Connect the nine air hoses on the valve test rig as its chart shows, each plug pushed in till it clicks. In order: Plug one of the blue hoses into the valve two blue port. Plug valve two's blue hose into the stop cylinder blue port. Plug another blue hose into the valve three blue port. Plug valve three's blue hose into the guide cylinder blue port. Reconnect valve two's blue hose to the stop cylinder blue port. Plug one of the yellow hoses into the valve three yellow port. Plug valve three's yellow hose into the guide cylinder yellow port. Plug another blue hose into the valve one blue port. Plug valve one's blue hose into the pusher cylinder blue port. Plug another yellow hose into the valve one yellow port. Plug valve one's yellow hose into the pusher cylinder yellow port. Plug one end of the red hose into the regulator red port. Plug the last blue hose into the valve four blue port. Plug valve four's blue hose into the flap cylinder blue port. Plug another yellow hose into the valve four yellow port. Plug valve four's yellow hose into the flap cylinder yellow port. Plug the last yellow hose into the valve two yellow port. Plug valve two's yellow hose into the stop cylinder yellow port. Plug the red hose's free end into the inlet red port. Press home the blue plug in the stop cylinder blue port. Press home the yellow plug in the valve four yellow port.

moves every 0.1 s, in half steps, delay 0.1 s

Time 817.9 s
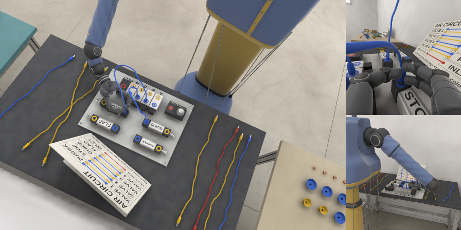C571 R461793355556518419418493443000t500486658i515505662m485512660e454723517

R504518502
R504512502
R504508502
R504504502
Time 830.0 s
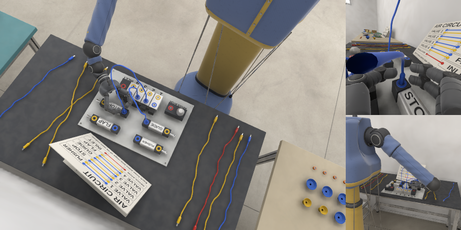C571 R459790357556518419418494443025t500475659i515523659m485523660e453719521

R439474537
R425466534
R425446525
R435428516t500496500i500504500m500504500
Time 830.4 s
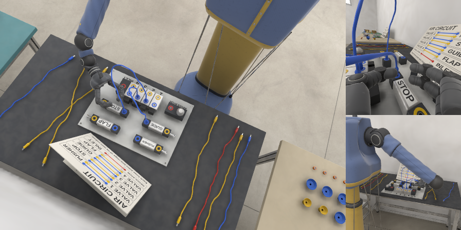C571 R446785365555518419418494443025t500475659i515523660m485523660e449712524

R466422503499500502500t500493500i500507500m500507500
R499426493500502504500e487466521
R519416482503510514500m500504500
R522402474505518524500
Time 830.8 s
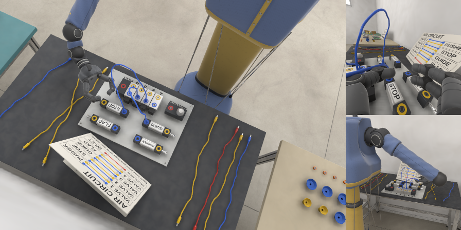C571 R440769365554520418418492444038t500469659i515529661m485529660e446704530

R525400471505526528500
R523406471504530528500
R521418472503532525500
R518426473501534522500e501474529
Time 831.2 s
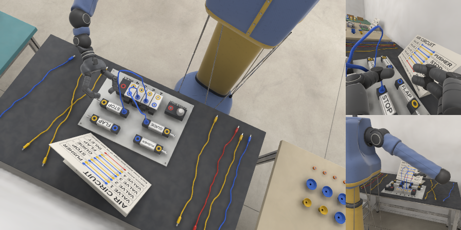C571 R443750359533532411412477459039t500468659i515530661m485530660e446696539

R515434474500534522500
R517440475497536518500
R517444475497536516500
R516448477497538516500
